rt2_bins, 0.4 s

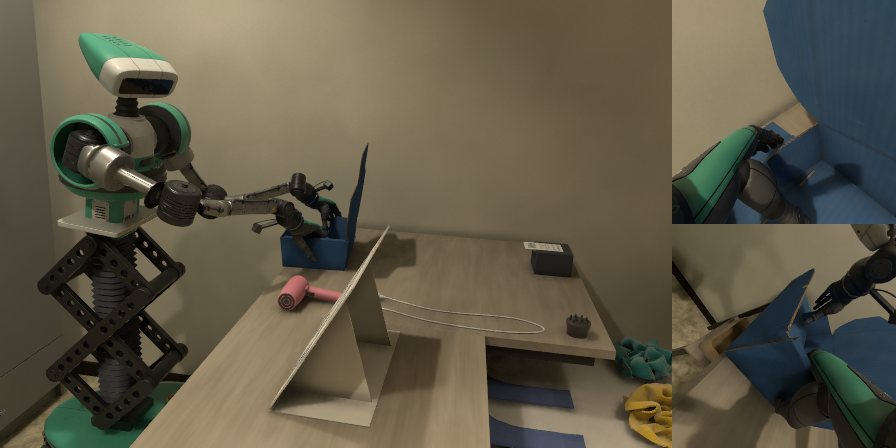R 577 113 837, 49 3 -87, -5 100 0, 9, tips 15 38 123, 21 59 124, 4 64 125, -12 61 121, -27 62 109. L 581 398 855, 33 4 -94, -26 -96 -13, 96, tips 15 12 123, 21 -106 124, 4 -106 125, -13 -107 122, -28 -103 103. Base. Camera 985 -1706 1462, -18 95 -27, 98 19 3

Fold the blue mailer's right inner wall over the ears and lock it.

0 128 128 120 128 128 128 240 128 128 128 128 128 128 128 128 128 128 128 128 128 128 128 128 128 128 128 128 128 0 128 128 128 128 128 128 128 128 128 128 128 128 128 128 128 128 128 128
